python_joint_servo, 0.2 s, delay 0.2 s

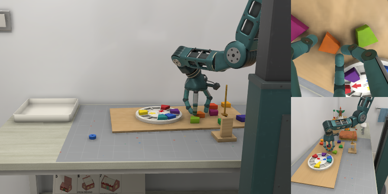R joints -41 13 76 -38 -101 -74, 385 176 38, 0 0 -100, -36 93 0, 36, tips 0 -55 153, 10 6 153, -10 6 153. Torso joints 762. Base. Camera -1004 432 497, 96 -4 -28, -3 -100 1
arm.servo_j([-0.714, 0.220, 1.324, -0.664, -1.767, -1.289])
arm.gripper.move(0.036)
arm.move_thumb(0.000, -0.055, 0.153)
arm.move_index(0.010, 0.006, 0.153)
arm.move_middle(-0.010, 0.006, 0.153)
torso.move(0.762)
base.move(0.000, 0.000, 0.000)

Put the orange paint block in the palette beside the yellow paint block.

arm.servo_j([-0.714, 0.222, 1.302, -0.662, -1.750, -1.274])
arm.move_thumb(0.000, -0.054, 0.153)
